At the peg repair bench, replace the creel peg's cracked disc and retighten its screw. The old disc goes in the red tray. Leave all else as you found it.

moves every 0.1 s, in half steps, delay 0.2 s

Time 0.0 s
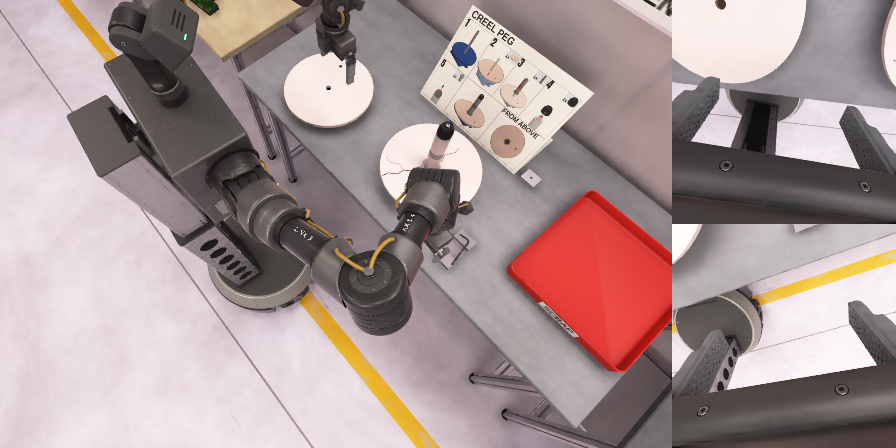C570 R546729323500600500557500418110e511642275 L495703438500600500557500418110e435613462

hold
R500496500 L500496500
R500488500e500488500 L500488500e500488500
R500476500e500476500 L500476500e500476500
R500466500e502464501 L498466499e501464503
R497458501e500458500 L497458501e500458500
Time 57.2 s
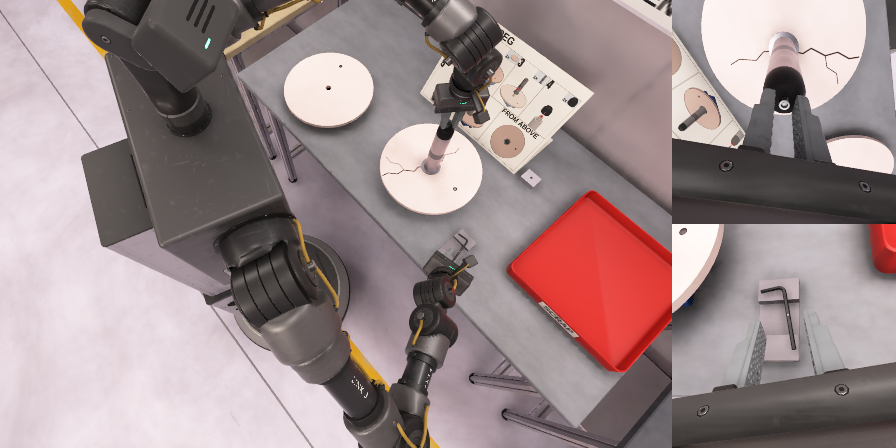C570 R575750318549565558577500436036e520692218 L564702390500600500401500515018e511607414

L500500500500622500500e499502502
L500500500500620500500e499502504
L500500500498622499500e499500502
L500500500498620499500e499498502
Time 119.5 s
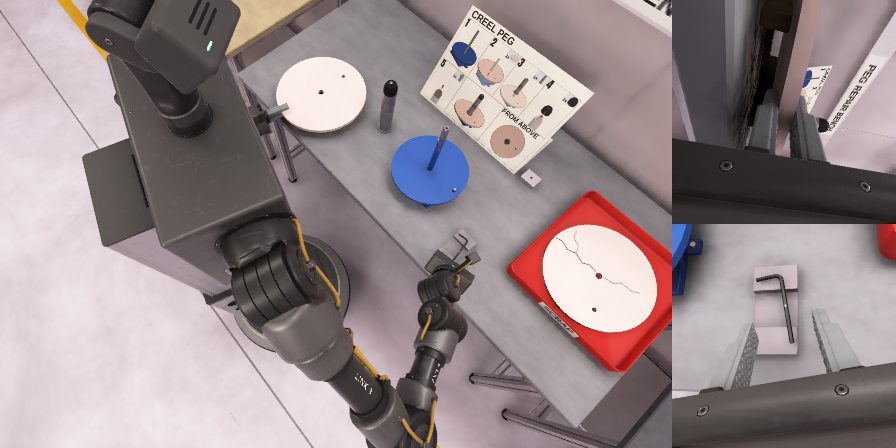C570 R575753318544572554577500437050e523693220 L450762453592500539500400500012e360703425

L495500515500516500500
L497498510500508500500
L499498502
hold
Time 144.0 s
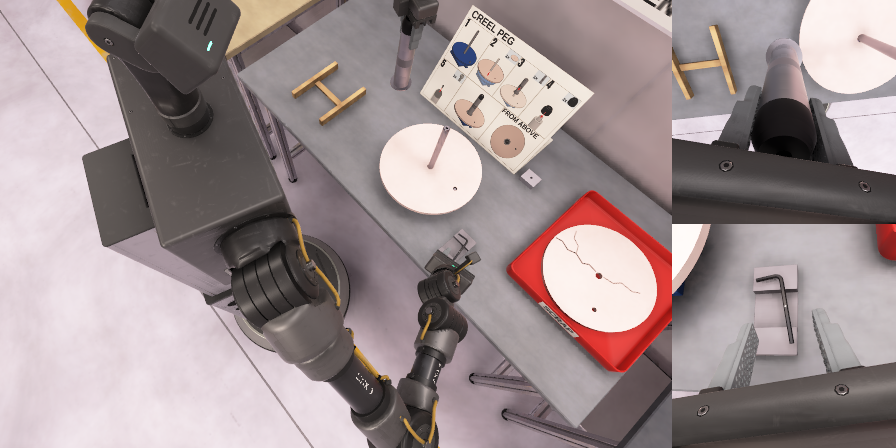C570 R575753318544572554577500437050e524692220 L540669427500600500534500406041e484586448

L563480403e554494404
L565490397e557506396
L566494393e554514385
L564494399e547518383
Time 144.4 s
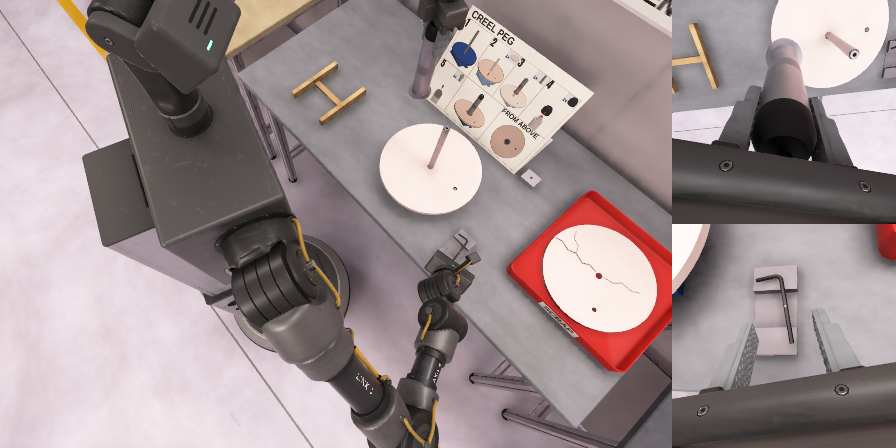C570 R575753318544572554577500437050e524692220 L552663409500600500534500406041e495584428

L547502425
L527512456
L509514486
L499510502
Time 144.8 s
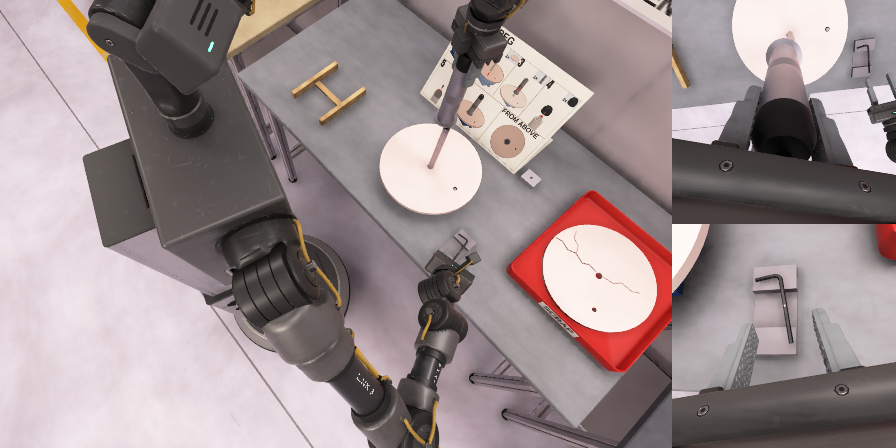C570 R576753318544572554577500437050e524692220 L563663390500600500534500406041e503588409

L496504505
hold
hold
hold
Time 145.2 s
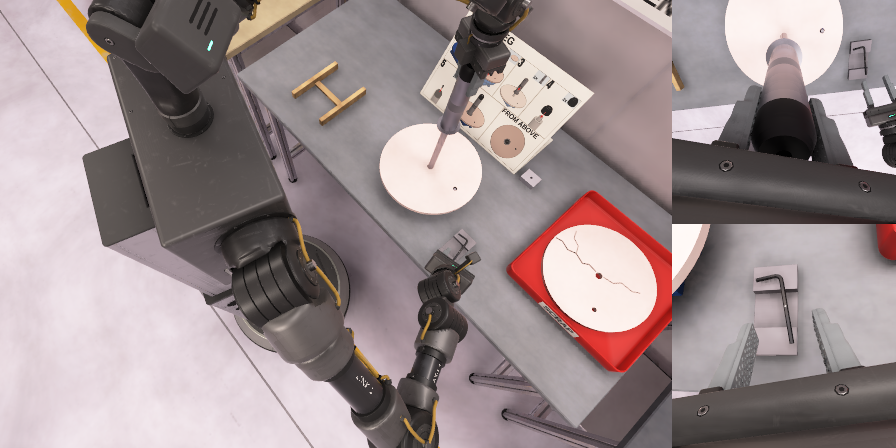C570 R575753318544572554577500437050e524692220 L564666390500600500534500406041e503589409

hold
hold
L496498505
hold
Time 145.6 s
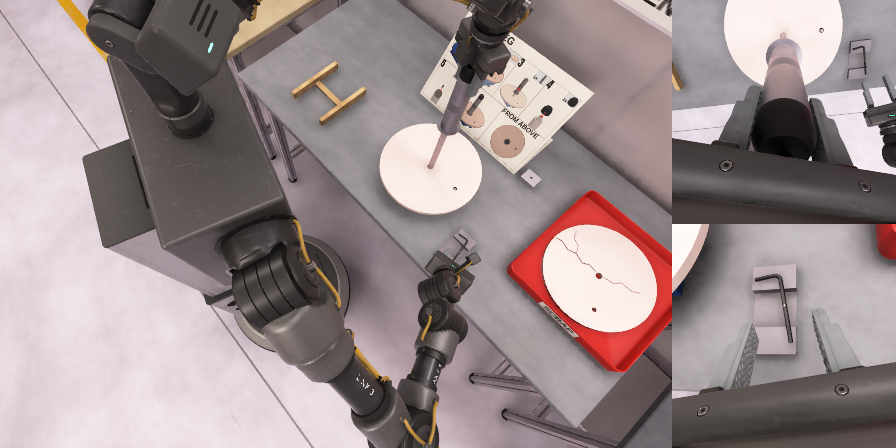C570 R575753318544572554577500437050e524692220 L564666389500600500534500406041e503589409

hold
hold
L501502498
L501506498
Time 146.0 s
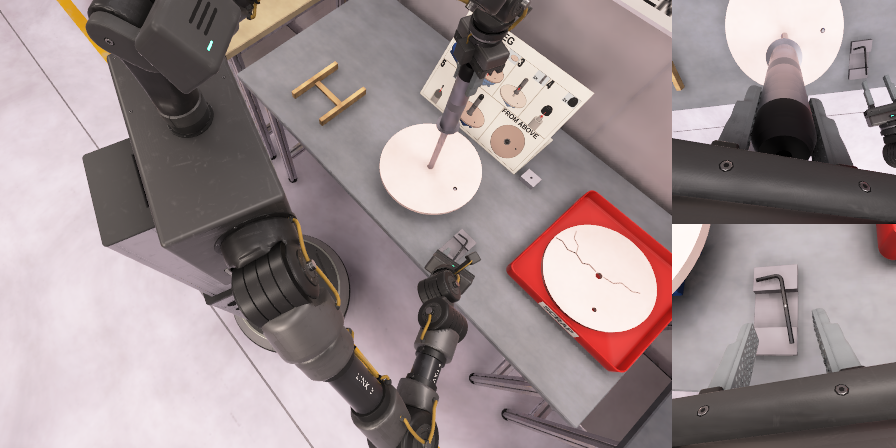C570 R575753318544572554577500437050e524692220 L564666390500600500534500406041e503589409

L500512500
L498514499
L498512499
L498506499
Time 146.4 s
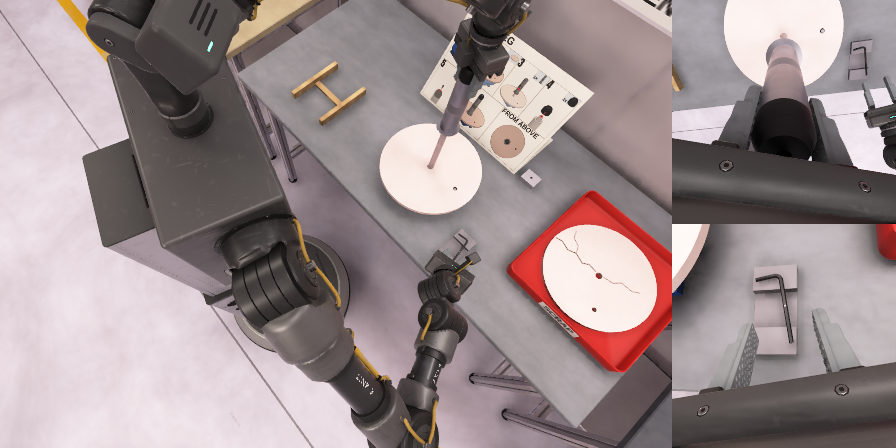C570 R575753318544572554577500437050e524692220 L564668390500600500534500406041e504591410

L498502499
hold
hold
hold
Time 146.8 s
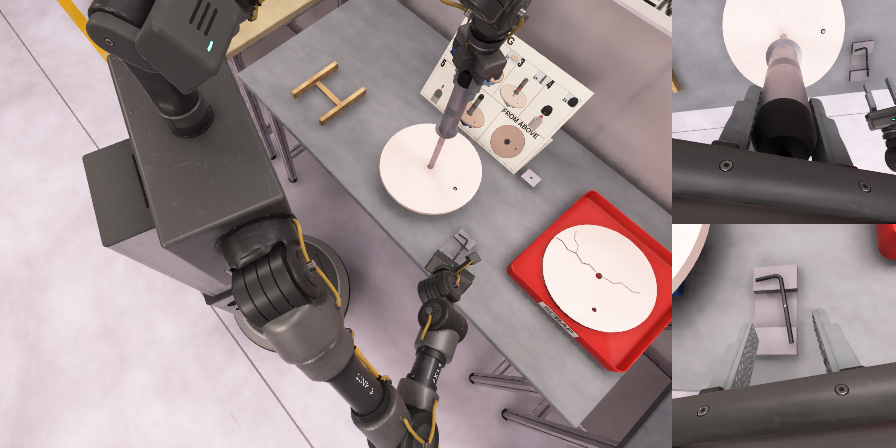C570 R575753318544572554577500437050e524692220 L564670389500600500534500406041e504592410

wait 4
L499510497
L499526497
L500552500
L500574500
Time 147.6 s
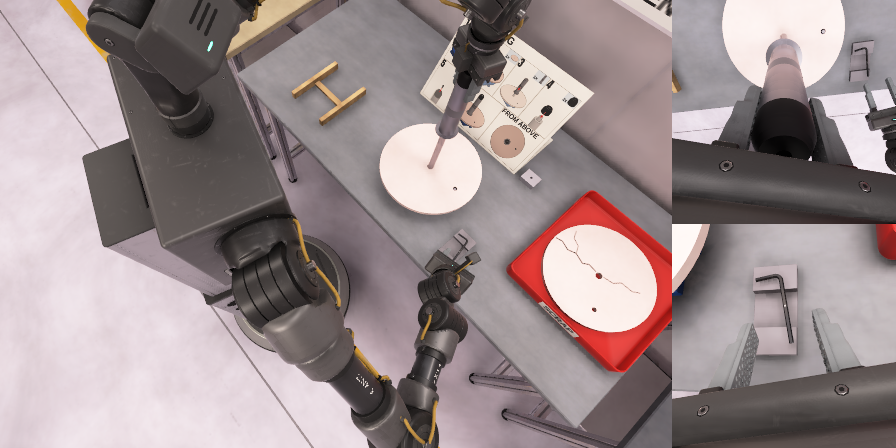C570 R575753318544572554577500437050e524692220 L564672389500600500534500406041e505593411

L500590500
L500596500
L498596499
L498592499
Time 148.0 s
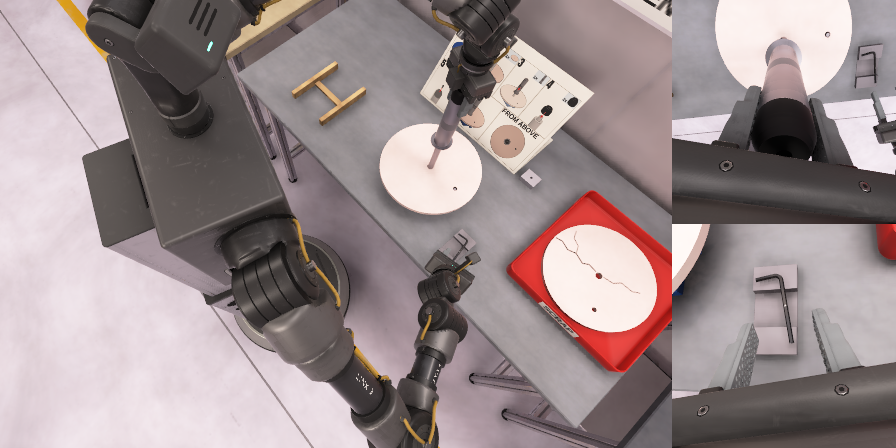C570 R575753318544572554577500437050e524692220 L564688389500600500534500406041e509605415

L499586497e517576512
L501572498
L500554500
L501538498
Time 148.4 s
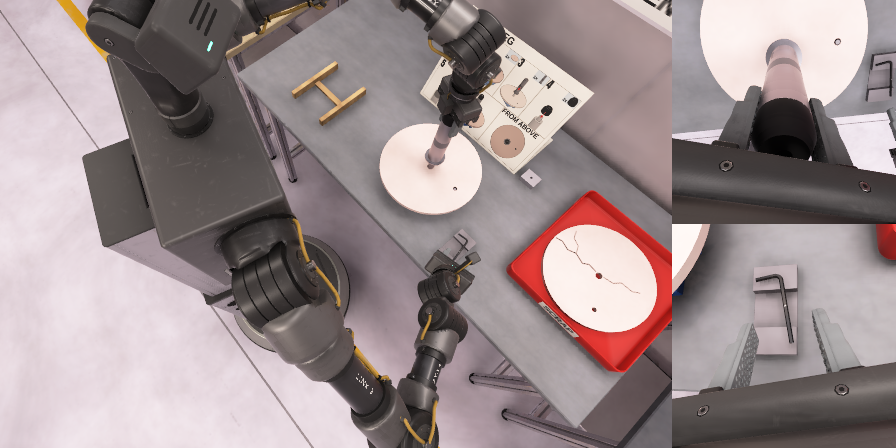C570 R575753318544572554577500437050e524692220 L564708389500600501534501406041e513619417

L499526497
L499522497
L500518500
L500510500
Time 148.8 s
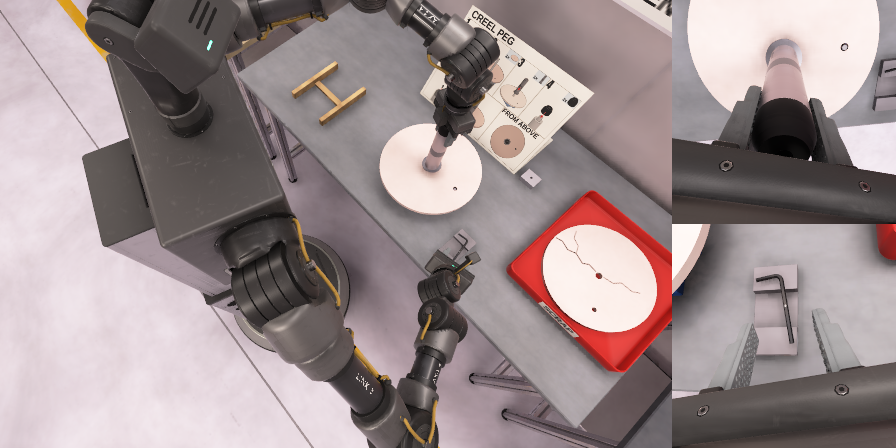C570 R575753318544572554577500437050e524692220 L564716389500600500534500406041e513625417

L501502498
hold
hold
hold
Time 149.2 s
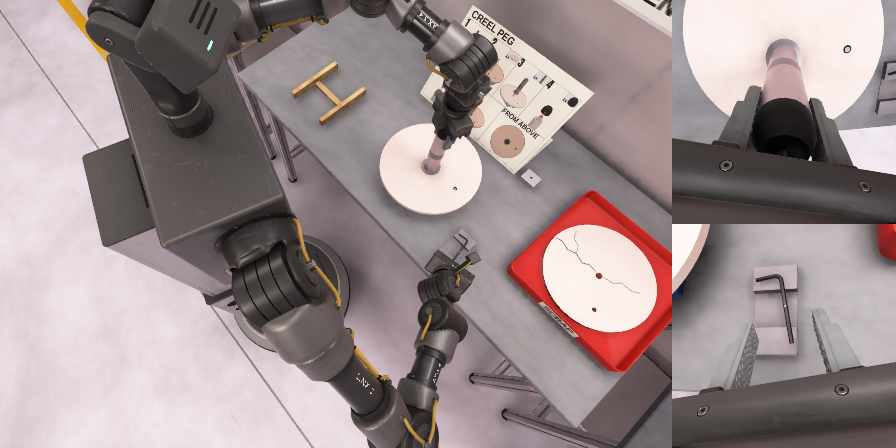C570 R575753318544572554577500437050e524692220 L564718390500600500534500406041e514626416

L501502498500500500514
L501502498500500500511
hold
hold
L499498502
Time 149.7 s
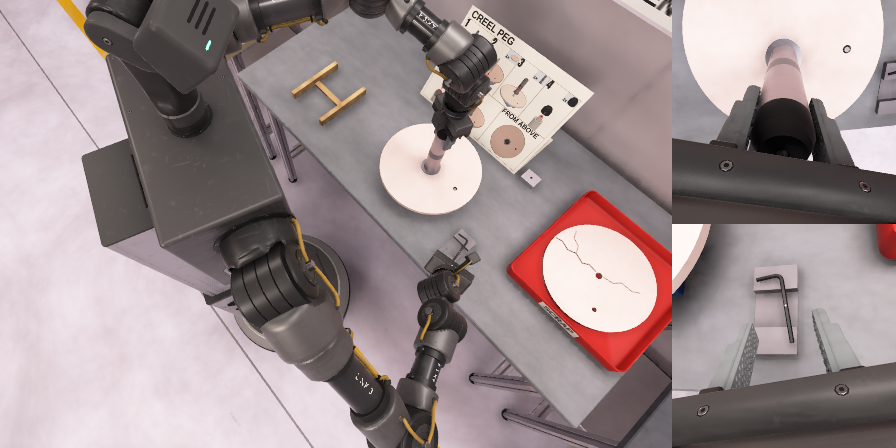C570 R575753318544572554577500437050e524692220 L564719389500600500534500406052e514626416

L497488501500496500500
L497476501500490500500
L499460502500480500500
L499446502500474500500
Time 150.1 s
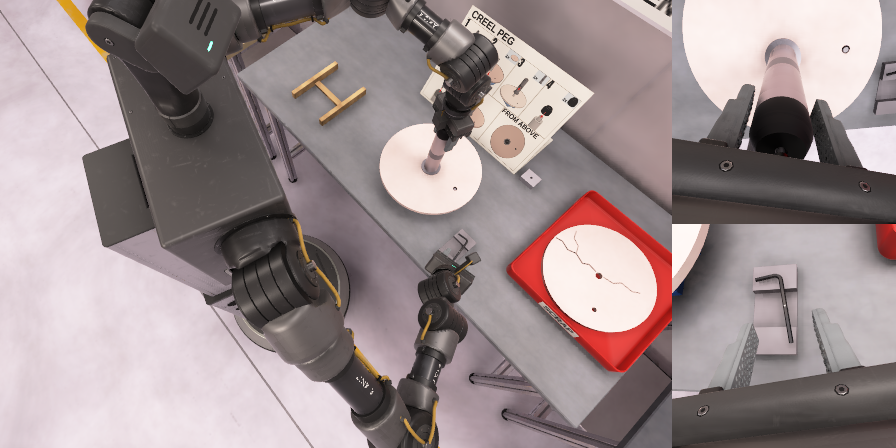C570 R575753318544572554577500437050e523692220 L564716389500600500537500407052e513625417

L500440500500470500500
L498442499500470500500
L500454500500476500500e496492505
L500468500500486500500e501510504
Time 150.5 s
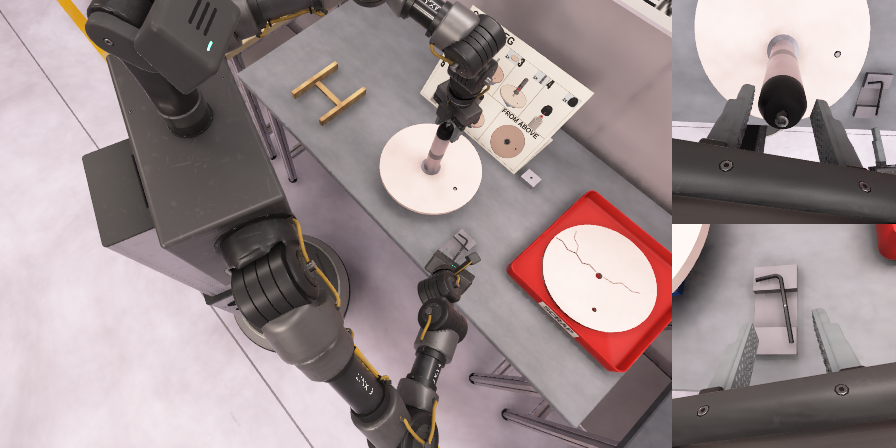C570 R575753318544572554577500437050e524692220 L564705389500600500555500417052e512619418

L499486502499494502500
hold
hold
hold
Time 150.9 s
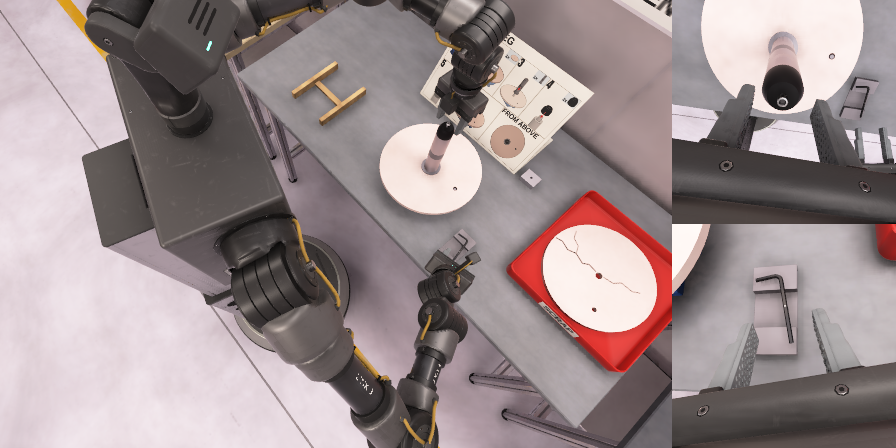C570 R575753318544572554577500437050e524692220 L564700390500600500561500420052e512620419

L498502499500500500473
L498504499500500500460
L499504502500500500460
L499502502500500500460
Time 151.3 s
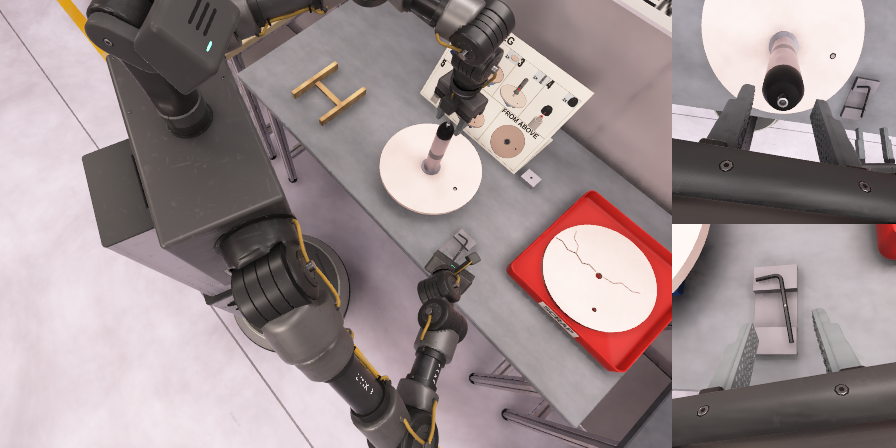C570 R575753318544572554577500437050e524692220 L564701389500600500561500420052e512620419

L500500500500500500463
hold
hold
L500500500500508500500
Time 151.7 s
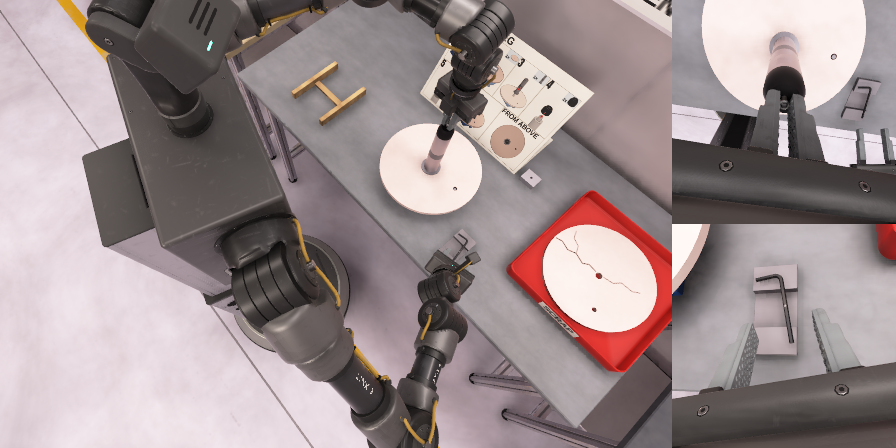C570 R575753318544572554577500437050e524692220 L564701390500600500561500420009e512620419

L500500500501548498500e496478499
L500500500501592498500
L500500500500614500500
L500500500499618502500e495470490
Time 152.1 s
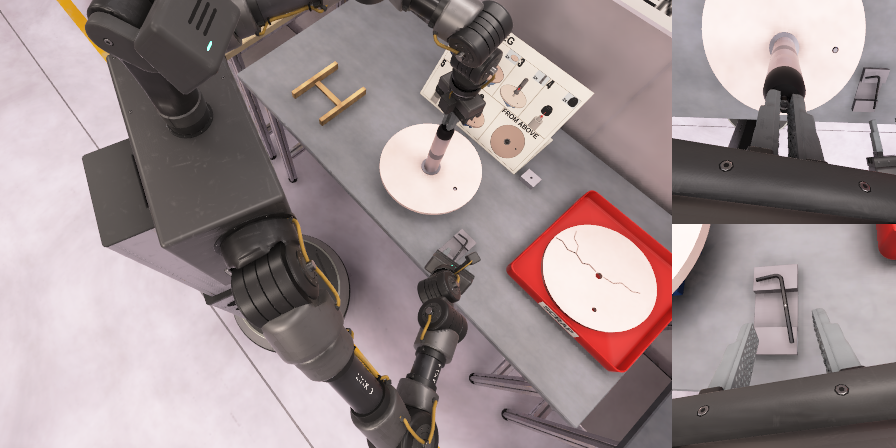C570 R575753318544572554577500437050e524692220 L564701390501600500531500405009e512617418

L500500500500618500500
L500500500500618500500
L500500500500620500500
L500500500500618500500
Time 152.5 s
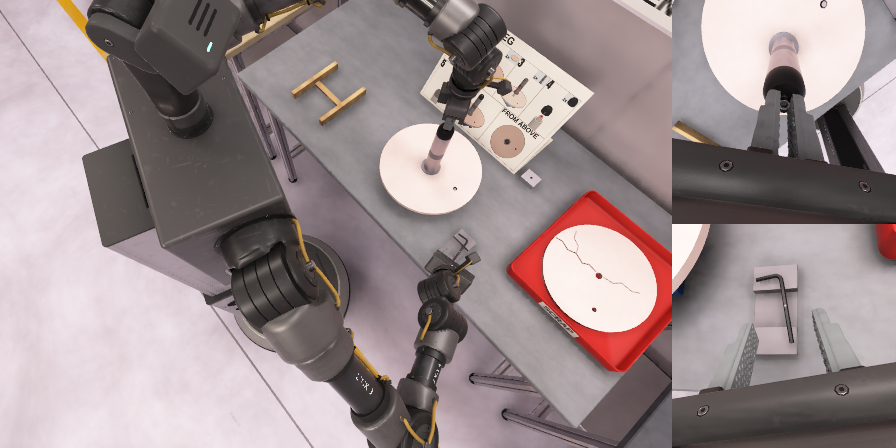C570 R575753318544572554577500437050e524692220 L564701390500600500448500415009e511611416

L500500500501618498500
L500500500501620498500e498486493
L500500500501620498500e501496496
L500500500500618500500e501500498
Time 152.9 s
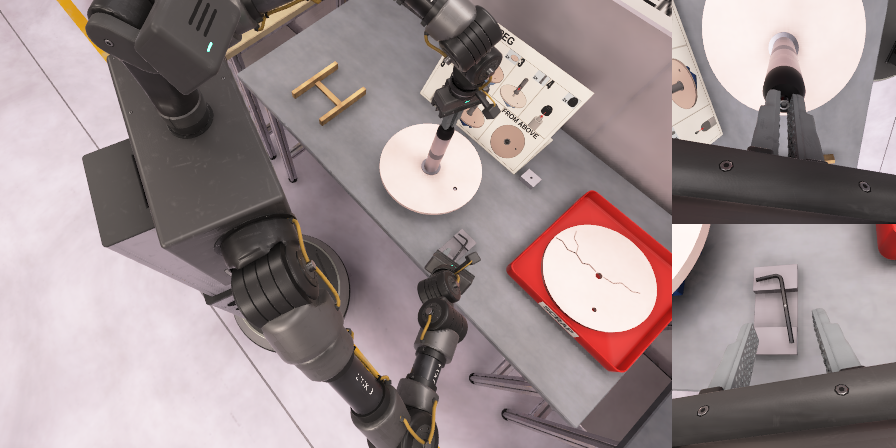C570 R575753318544572554577500437050e524692220 L564701390500600500401500485009e510607414

L500500500500618500500e501500498
L500500500501618498500e501498498
L500500500501620498500e500500500
L500500500500618500500e500502500
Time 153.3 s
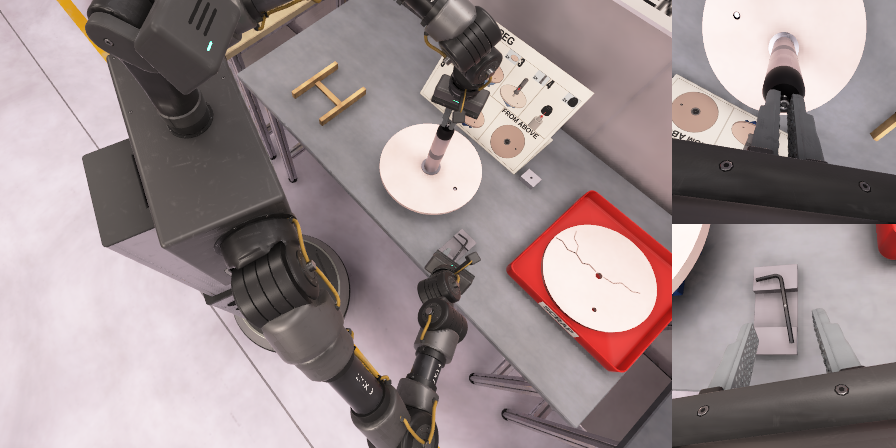C570 R575753318544572554577500437050e524692220 L564701390500600500425500566009e510607414

L500500500500618500500e501504503
L500500500500620500500e500498500
L500500500500620500500e501498498
L500500500500620500500e500500500
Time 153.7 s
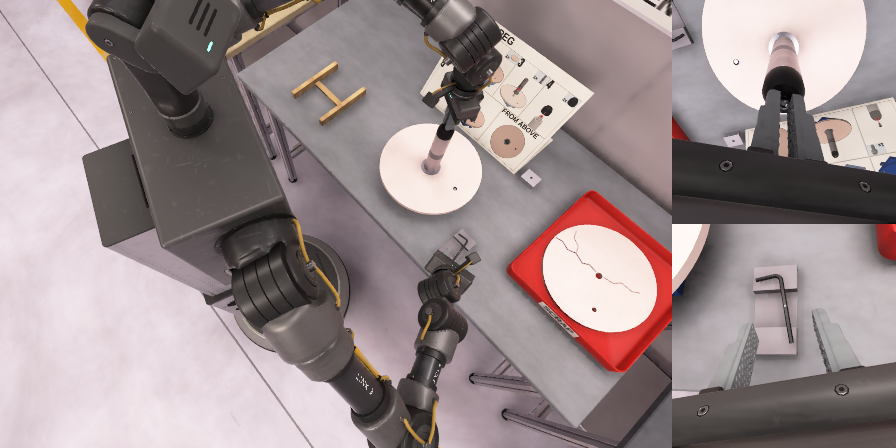C570 R575753318544572554577500437050e524692220 L564701390500600500501500600009e510607414

L500500500500620500500e499502502
L500500500500618500500e499502502
L500500500500618500500e499502502
L500500500500620500500e500500500
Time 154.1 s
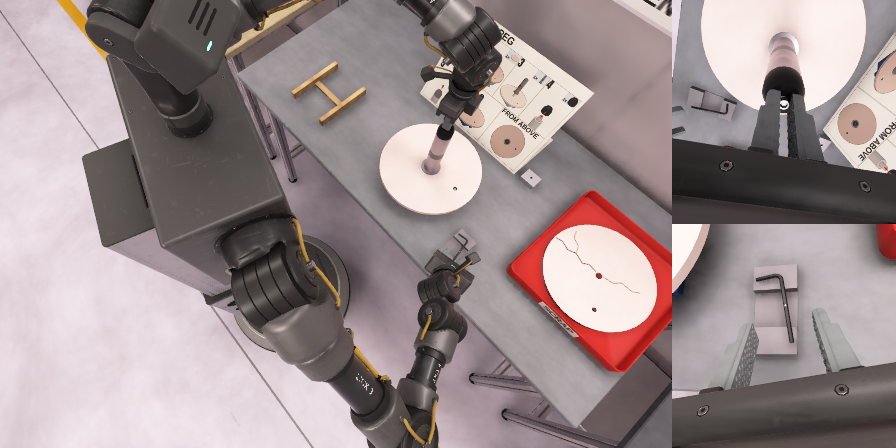C570 R575753318544572554577500437050e524692220 L564701390500600500577500564009e510607414

L500500500500620500500e500500500
L501500498500620500500
L501500498500620500500
L500500500500616500500
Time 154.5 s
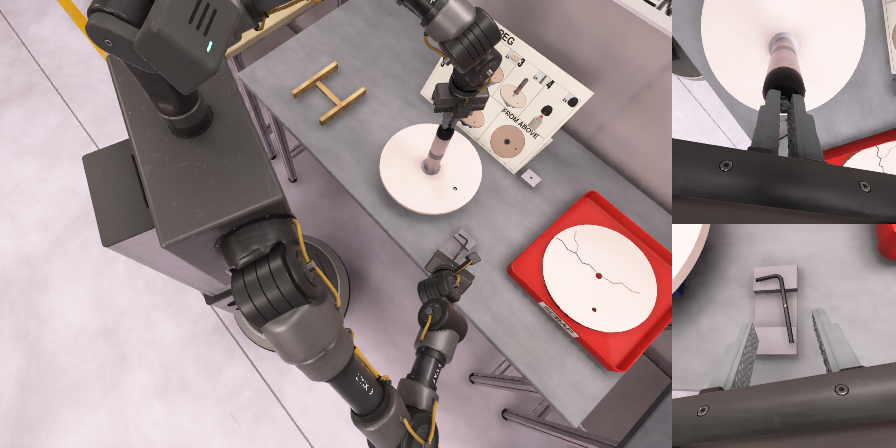C570 R575753318544572554577500437050e524692220 L564702390500600500598500482009e510606413

L500500500500602500500
L500500500500586500500
L501500498500576500500e493472470
L500500500500548500500
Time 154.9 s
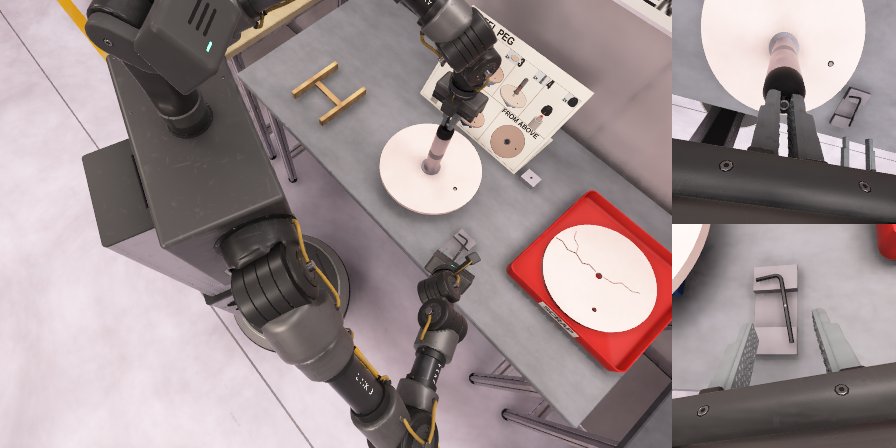C570 R575753318544572554577500437050e524692220 L564702390500600500559500420009e509602410

hold
hold
L500498500500500500500
hold
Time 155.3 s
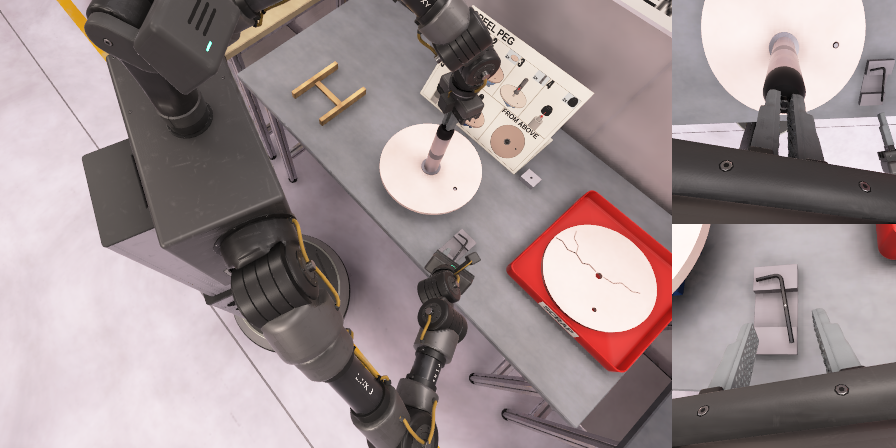C570 R575753318544572554577500437050e524692220 L564702390500600500541500409009e508599407

hold
hold
hold
L500498500500500500515
L500498500500500500508
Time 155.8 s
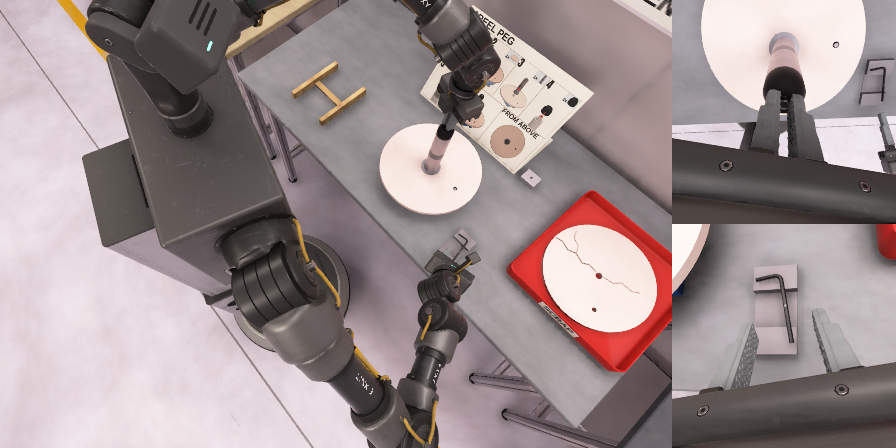C570 R575753318544572554577500437050e524692220 L564702390500600500541500409009e508599406

hold
hold
L500500500500478500500
L500502500500432500500
L500502500500394500500e507530530
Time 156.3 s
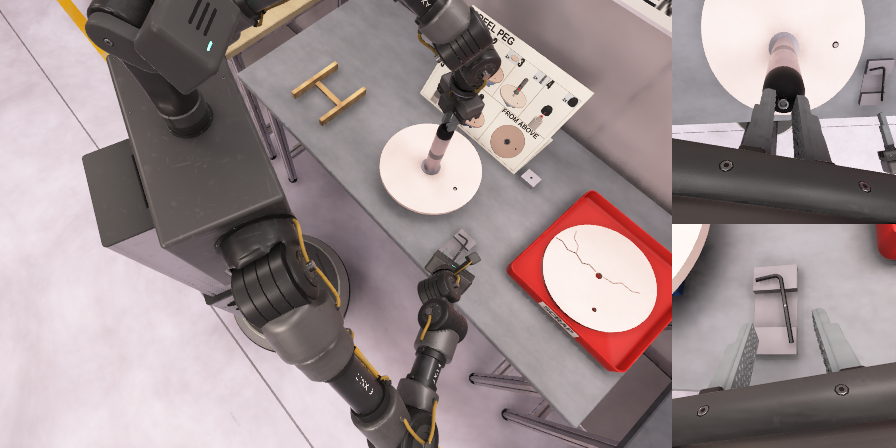C570 R575753318544572554577500437050e524692220 L564701389500600500542500409017e508599407

L500500500500382500500e509540539
L499500502500380500500
L497500501500378500500
L498500499500380500500
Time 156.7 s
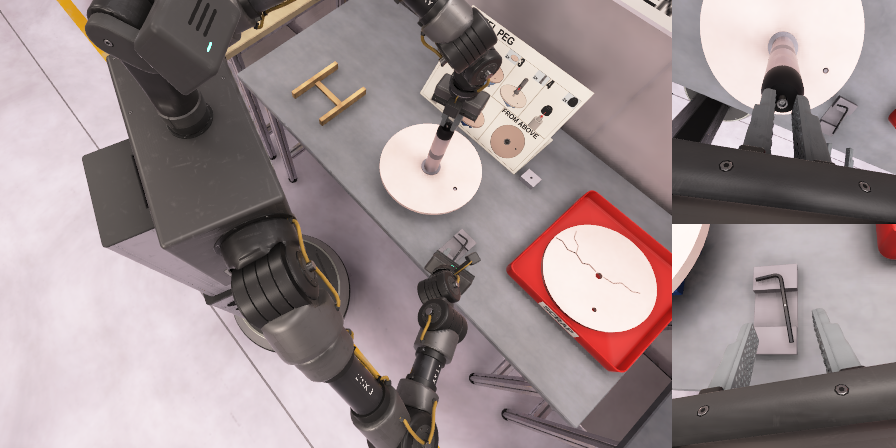C570 R575753318544572554577500437050e524692220 L564701389500600500592500462017e510606413

L500500500500382500500
L500500500500380500500
L500500500500380500500
L500500500500378500500e502518507
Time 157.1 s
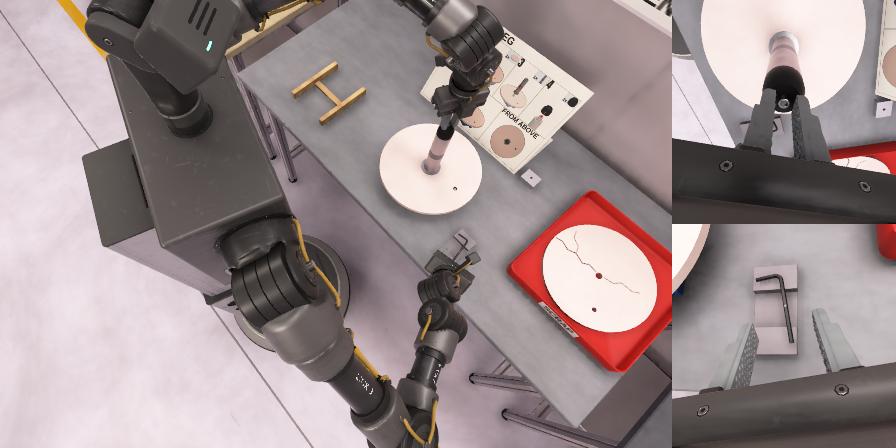C570 R575753318544572554577500437050e524692220 L564701389500600500589500546017e511612416

L500502500500380500500e501510503
L498500499500380500500e502506501
L498500499500382500500e500500500
L498500499500380500500e498494499
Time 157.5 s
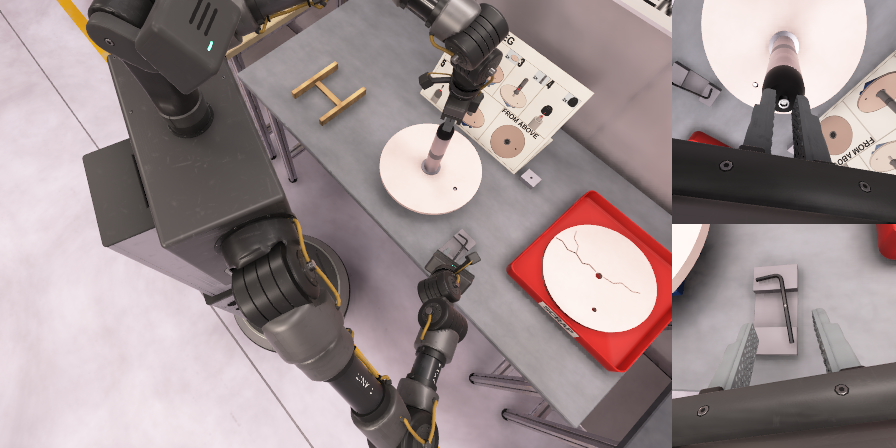C570 R575753318544572554577500437050e524692220 L564702389500600500520500598017e512615417

L500500500500380500500e500502500
L499498502500380500500e500500500
L499500502500380500500e500500500
L500500500500380500500e501500496
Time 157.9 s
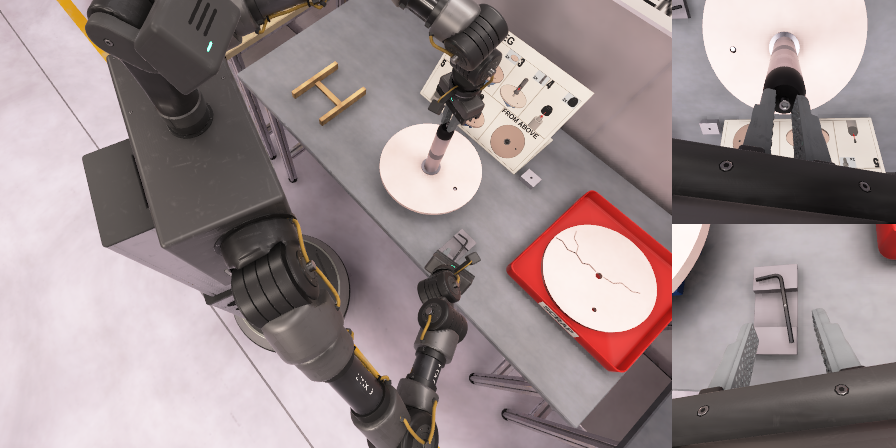C570 R575753318544572554577500437050e524692220 L564702389500600500438500578017e511615417

L498500499500380500500e500502500
L498500499500378500500e499502502
L500500500498378499500e499498502
L500500500498378499500e501496498
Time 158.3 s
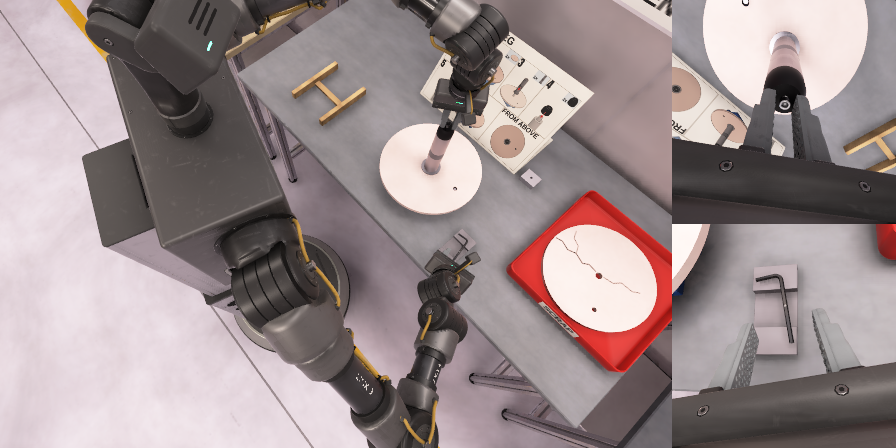C570 R575753318544572554577500437050e524692220 L564701389500600500400500503017e512615417

L499498502500380500500e501500498
L500500500500380500500e501502498
L500500500500380500500e500502500
L498500499500380500500e500500500
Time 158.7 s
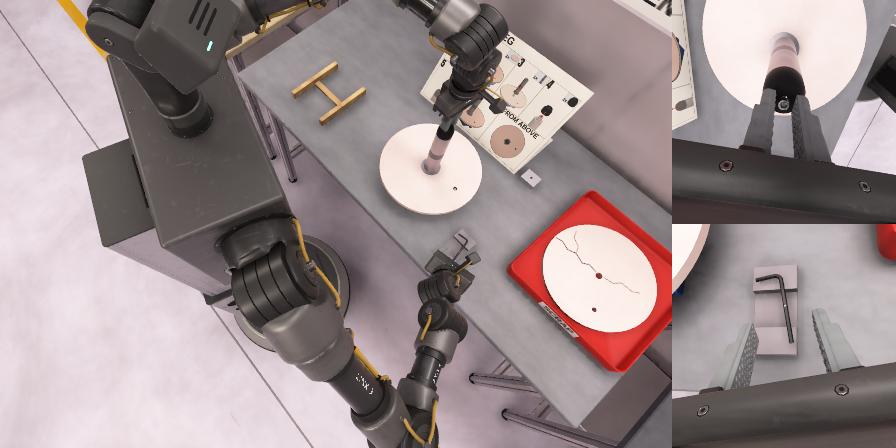C570 R575753318544572554577500437050e524692220 L564701390500600500434501425017e512615417

L498500499498378499500e501504503
L500500500498394499500
L499500502500428500500
L499500502500458500483
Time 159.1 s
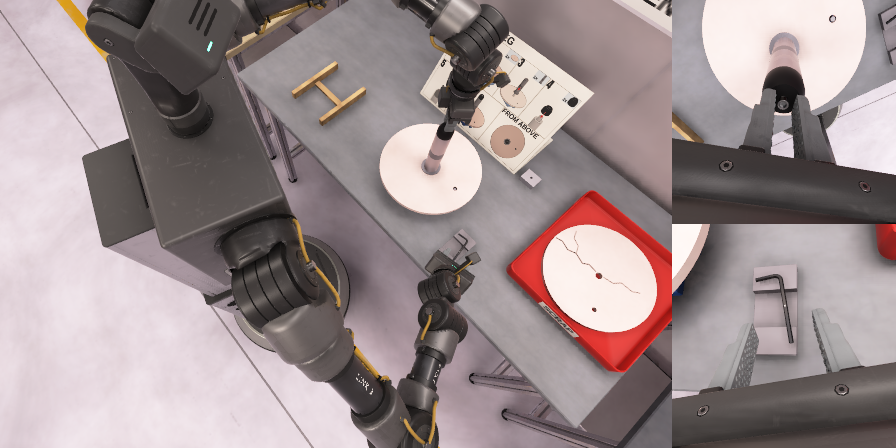C570 R575753318544572554577500437050e524692220 L564702389500600500516500401017e512616418

hold
hold
hold
L500498500500522500500
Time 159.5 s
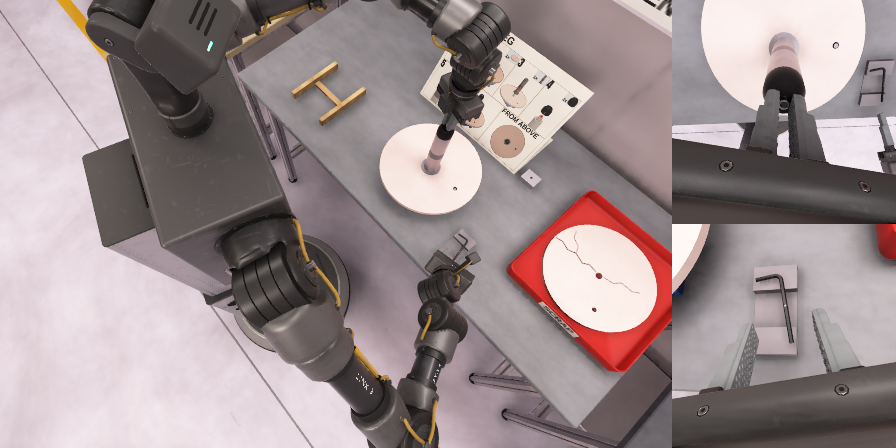C570 R575753318544572554577500437050e524692220 L564702390500600500541500409009e512617418

L500500500500570500500e498480493
L500500500500608500500
L500500500500622500500
L500500500500624500500e496472486
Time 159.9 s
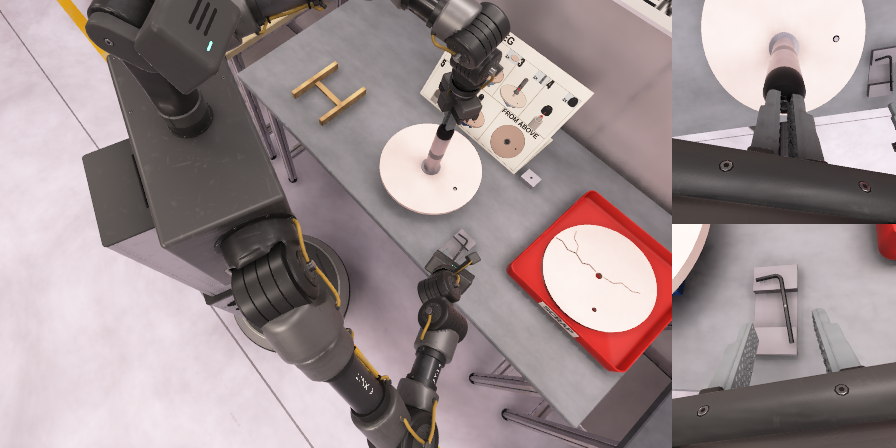C570 R575753318544572554577500437050e524692220 L564702390500600500510500400009e511614417

L500500500500622500500
L500500500500624500500
L500500500503622499500
L500500500501622498500e497488495
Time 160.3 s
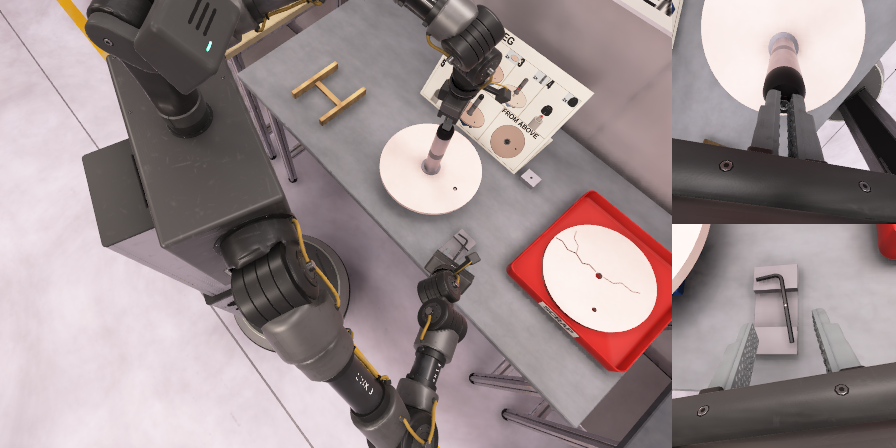C570 R575753318544572554577500437050e524692220 L564702390500600499428500430009e510609415

L500500500500622500500e500500500
L500500500500624500500e501506503
L500498500500624500500e502504501
L500498500500624500500
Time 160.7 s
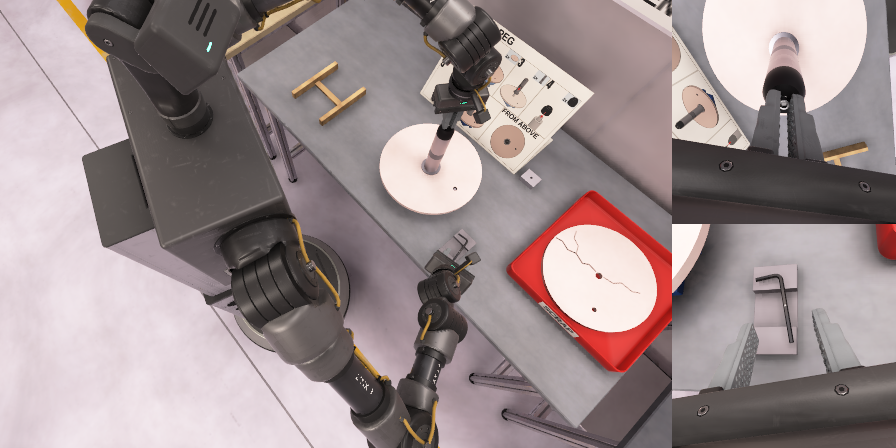C570 R575753318544572554577500437050e524692220 L564702390500600500401500512009e510608414

L500500500500624500500e499496497
L500500500501622498500e499502502
L500500500500622500500e499502504
L500500500500622500500e499500502
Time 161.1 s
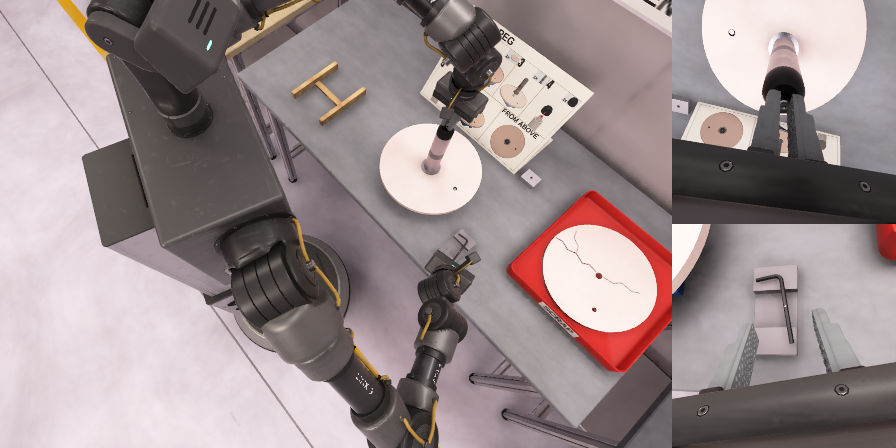C570 R575753318544572554577500437050e524692220 L564702390500600500448500586009e510607414

L500498500500622500500e499500504
L500498500500622500500e499502502
L500498500500624500500e499500502
L500500500500624500500e500500500
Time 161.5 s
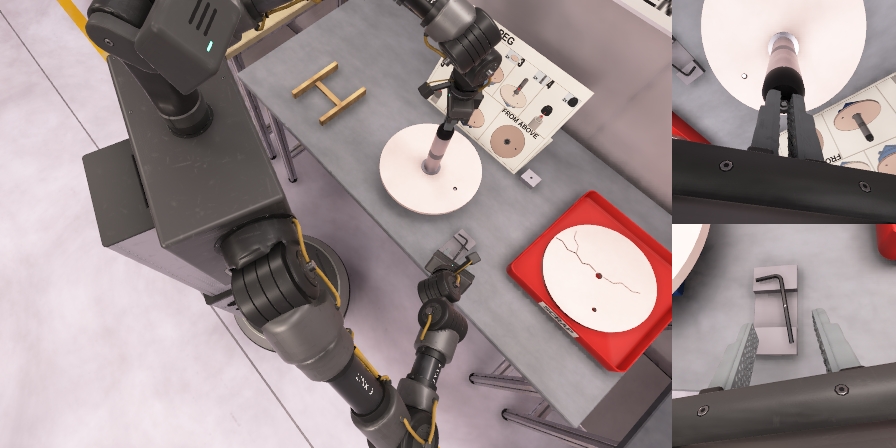C570 R575753318544572554577500437050e524692220 L564702390500600500534500594009e510608414

L500500500500622500500e500498500
L500500500500624500500e499500502
L500500500500624500500e500498500
L500500500500624500500
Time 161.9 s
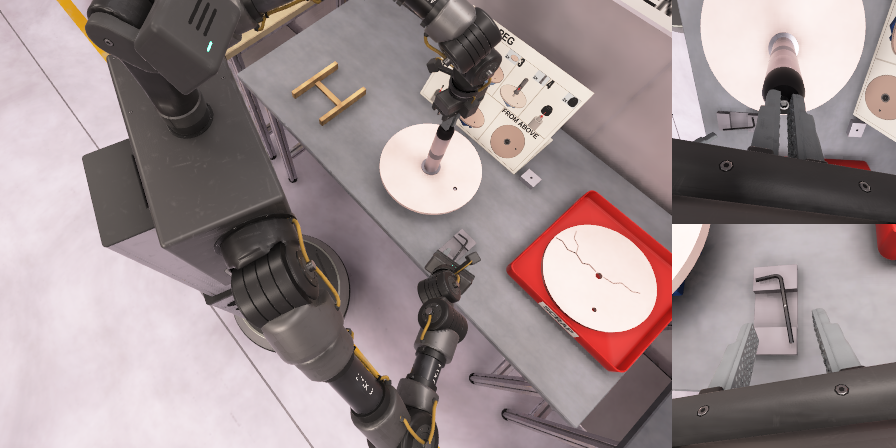C570 R575753318544572554577500437050e524692220 L564702390500600501595500532009e510607414

L501500498500624500500e495482488
L500500500500614500500
L500498500500598500500
L500500500500584500500e495474475
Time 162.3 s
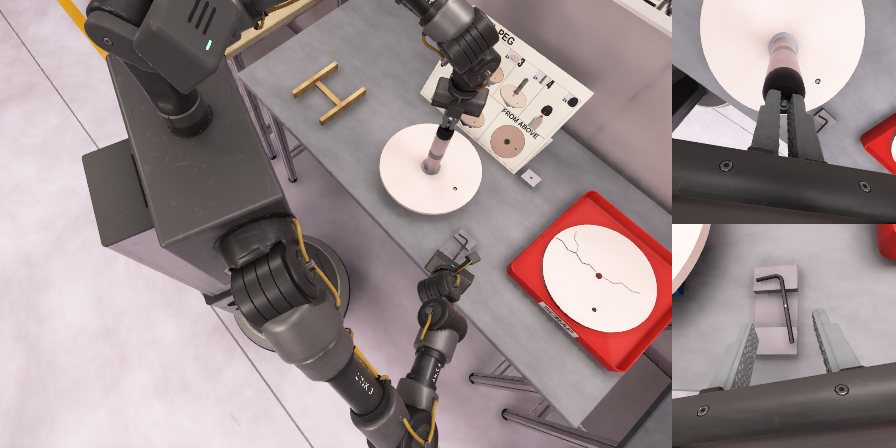C570 R575753318544572554577500437050e524692220 L564702390501600500584499446009e510604412

L501500498500568500500e492466460
L500498500502538501500
hold
hold
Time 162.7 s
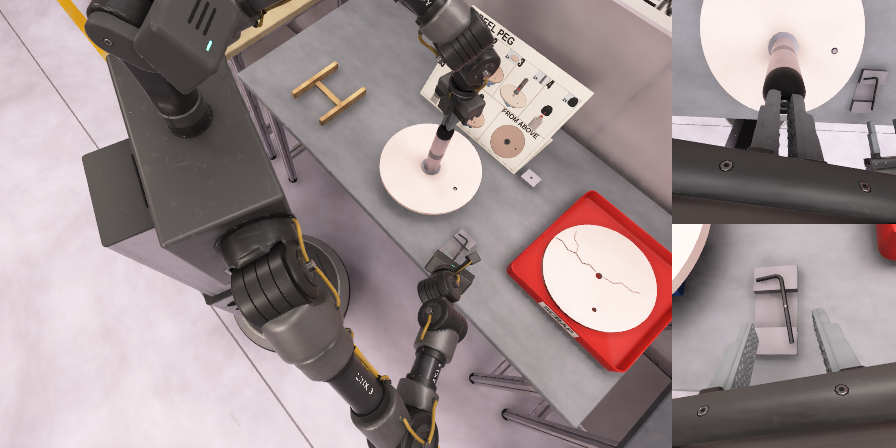C570 R575753318544572554577500437050e524692220 L564702390500600500543499410009e508599406

hold
L500498500498500499514
L500498500500500500509
hold
